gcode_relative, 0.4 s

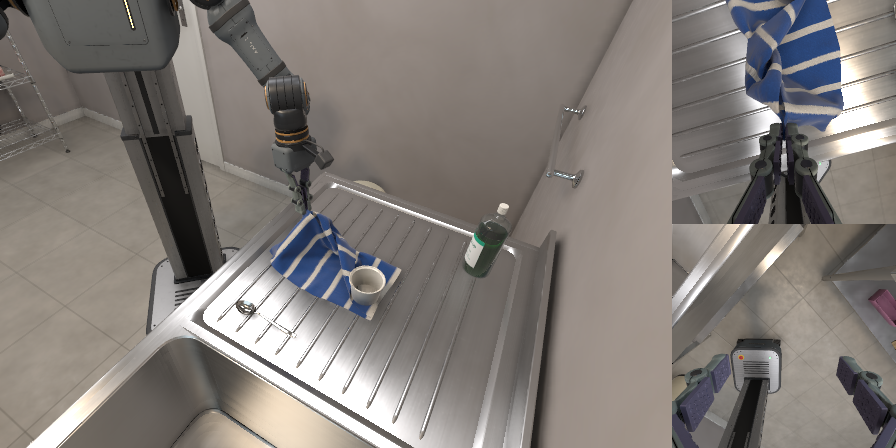R 642 -216 201, 0 0 -100, 0 -100 0, 106. L 466 348 115, 15 8 -99, 50 -87 0, 3. Camera 1059 226 601, -71 24 -67, 28 96 5

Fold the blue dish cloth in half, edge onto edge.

T1 G91 G1 X-0.3 Y-0.2 Z0.1
T2 G91 G1 X1.0 Y-17.3 Z-22.7 A-1.4 B2.2 C-0.5 S0.5
